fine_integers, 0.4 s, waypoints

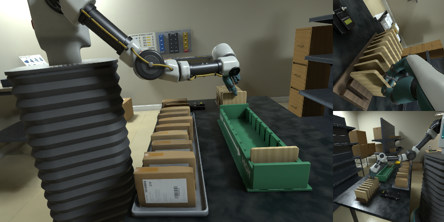R 650 -156 850, 40 -14 -91, 43 90 5, 3, tips 15 38 124, 24 56 125, 6 56 125, -10 40 61, -21 40 55. Base. Camera 39 -931 1093, 32 90 -31, 93 -36 -9
64972,-15594,84992,6153,26344,-697,327,1484,3795,12434,2387,5606,12531,583,5639,12527,-995,3992,6060,-2125,3964,5484,0,0,0

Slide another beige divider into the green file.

63016,-19277,91486,6153,26338,-695,0,1667,5207,11942,2271,4933,12242,540,5004,12249,-995,4092,5760,-2138,4079,5172,2,-4,0
